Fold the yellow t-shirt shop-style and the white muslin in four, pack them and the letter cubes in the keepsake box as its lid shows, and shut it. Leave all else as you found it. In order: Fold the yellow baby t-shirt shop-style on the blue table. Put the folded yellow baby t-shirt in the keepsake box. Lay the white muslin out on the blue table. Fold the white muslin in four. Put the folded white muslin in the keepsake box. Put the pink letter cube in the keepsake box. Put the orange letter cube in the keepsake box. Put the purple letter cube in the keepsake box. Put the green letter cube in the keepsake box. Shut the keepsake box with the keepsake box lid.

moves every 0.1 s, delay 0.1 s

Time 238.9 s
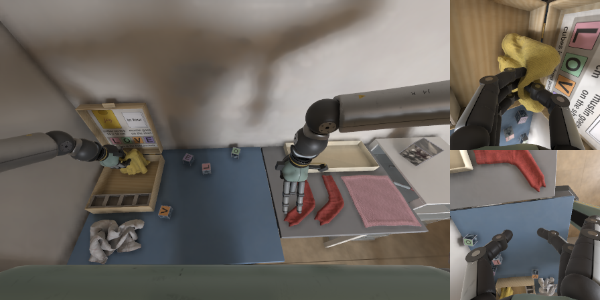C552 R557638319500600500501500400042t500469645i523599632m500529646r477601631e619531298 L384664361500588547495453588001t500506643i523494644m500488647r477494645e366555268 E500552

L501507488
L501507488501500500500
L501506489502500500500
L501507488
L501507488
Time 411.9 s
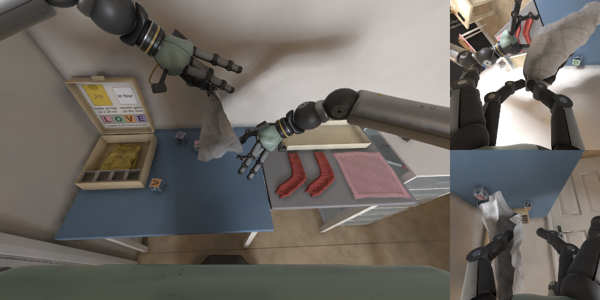C552 R517614338423564499501500400038t500471644i523603629m500527647r477603629e630553290 L495560348569571513435554553000t500512644i523422645m500494645r477411640e387525292 E500552

Rt500500501m500499500
Rt500504499i500498502m500494498r500498502
Rt500501500i500500501m500499500r500500501
Rt500502500m500497500
Rt500505499i500498502m500492498r500498502
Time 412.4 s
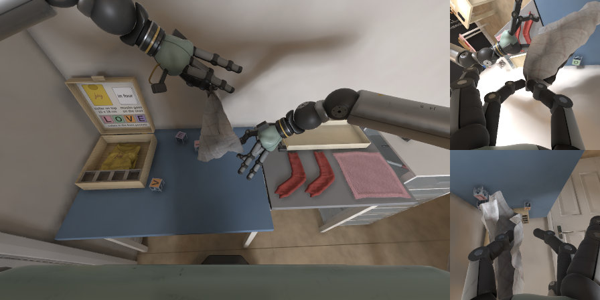C552 R517614338423564499501500400030t500475644i523602630m500522646r477602630e630553290 L495560348569571513435554553000t500512644i523422645m500494645r477411640e387525292 E500552

Rt500500501i500500499m500501500r500500499
Rt500503501i500501499m500499501r500501499
Rt500501500m500500501
Rt500505498i500501499m500492498r500501499
Rt500502500i500503498m500499500r500503498
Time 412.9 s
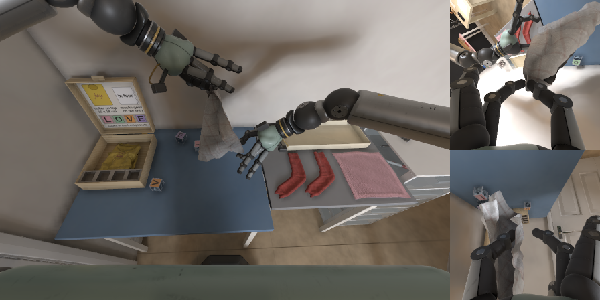C552 R517614338423564499501500400023t500478644i523600631m500518646r477600631e630553290 L495560348569571513435554553000t500512644i523422645m500494645r477411640e387525292 E500552

Rt500504501m500497501
Rt500503501
Rt500504500
Rt500503499i500500501m500495498r500501500
Rt500501500i500501500m500498500
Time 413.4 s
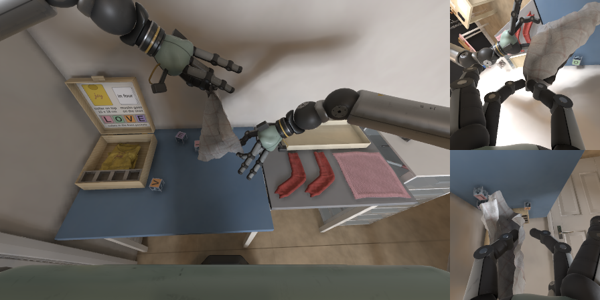C552 R517614338423564499501500400015t500482645i523603629m500515647r477603629e630553290 L495560348569571513435554553000t500512644i523422645m500494645r477411640e387525292 E500552

Rt500504500m500497500
Rm500498501
Rt500501500m500498500
Rt500505498i500497502m500491496r500499500
Rt500502500i500501500m500499500r500501499
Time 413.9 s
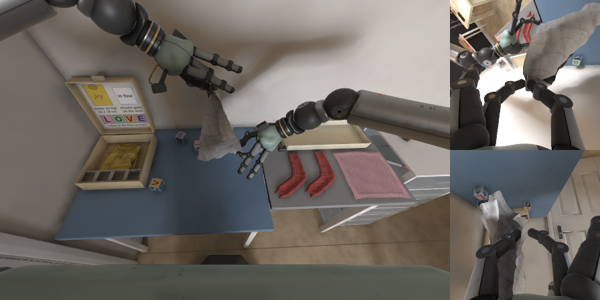C552 R517614338423564499501500400007t500485644i523602630m500510646r477601631e630553290 L495560348569571513435554553000t500512644i523422645m500494645r477411640e387525292 E500552

Rt500503499i500500501m500496498
Rt500499501i500502499m500503502
Rt500502501m500498501
Rt500503501
Rt500504500m500496500
